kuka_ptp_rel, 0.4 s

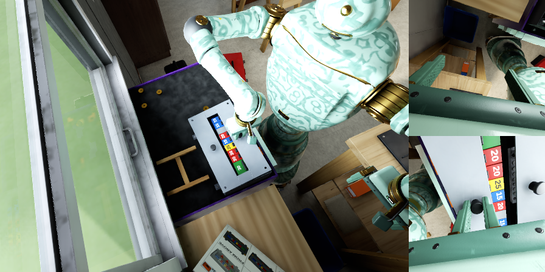R joints 116 16 -103 108 -106 94 -13, 403 -23 128, 8 -2 -100, 96 -28 9, 21. L joints 148 70 -109 110 -123 150 -32, 348 368 303, -2 0 -100, -23 -97 0, 110. Torso joints 368. Base. Camera 676 194 907, -20 -35 -91, -77 63 -8

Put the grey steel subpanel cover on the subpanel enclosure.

R: PTP_REL {A1 -0.05, A2 -0.29, A3 0.25, A4 1.92, A5 -0.63, A6 -0.22, A7 2.62}
R: GRIP(0.2)
L: PTP_REL {A1 0.07, A2 0.07, A3 -0.04, A4 0.04, A5 -0.04, A6 0.05, A7 -0.06}
